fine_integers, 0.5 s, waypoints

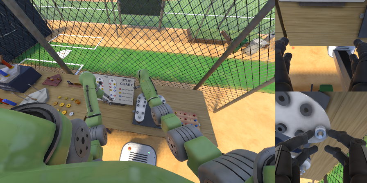R 590 30 194, 6 -12 -99, 90 43 0, 27, tips 18 -22 146, 18 21 146, -18 14 144, -18 -14 144. L 397 352 285, 0 0 -100, 0 -100 0, 126, tips 18 74 147, 18 -74 147, -18 -74 147, -18 74 147. Base. Camera 105 15 921, 56 10 -83, 18 -98 0
58961,3026,19426,16152,25578,-1118,2656,1817,-2156,14645,1842,2100,14616,-1842,1449,14393,-1842,-1448,14419,39719,35216,28534,-31410,14,17,12610,1842,7401,14657,1842,-7409,14653,-1842,-7409,14653,-1842,7409,14653,0,0,0

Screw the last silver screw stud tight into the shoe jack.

59826,4568,19365,-751,30053,60,2680,1816,-2194,14645,1842,2194,14630,-1842,2149,14593,-1842,-2148,14619,39695,35182,28559,-31398,13,-4,12610,1842,7401,14657,1842,-7409,14653,-1842,-7409,14653,-1842,7409,14653,-5,-12,-1
